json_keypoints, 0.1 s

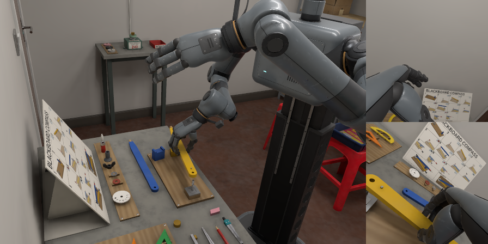R 383 -198 110, -2 -5 -100, 90 -44 0, 22, tips 17 28 123, 25 67 124, 6 67 125, -14 42 56. L 611 1 558, -10 -77 -64, -99 12 2, 96, tips 17 13 122, 29 -106 124, 6 -107 125, -18 -107 121. Camera 1057 527 791, -59 -64 -49, -76 65 6
{"right": {"points": [386.0, -192.8, 229.6, 364.2, -189.1, 109.7, 402.2, -207.6, 109.7], "thumb": [16.5, 28.0, 123.2], "index": [25.3, 66.6, 124.2], "middle": [5.6, 66.7, 124.5], "ring": [-13.5, 42.4, 56.2]}, "left": {"points": [623.7, 92.5, 634.7, 553.5, 7.8, 559.4, 668.6, -6.4, 557.5], "thumb": [16.8, 12.6, 122.0], "index": [29.1, -105.9, 123.5], "middle": [5.6, -106.9, 124.6], "ring": [-18.0, -107.0, 121.0]}}

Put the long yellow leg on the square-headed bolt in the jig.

{"right": {"points": [384.2, -191.3, 227.1, 368.3, -190.4, 107.3, 393.0, -202.5, 107.1], "thumb": [19.1, 52.7, 115.1], "index": [24.3, 55.4, 120.8], "middle": [5.6, 53.8, 119.6], "ring": [-13.4, 42.5, 56.1]}, "left": {"points": [624.5, 92.3, 634.3, 554.4, 7.6, 559.0, 669.5, -6.5, 557.0]}}
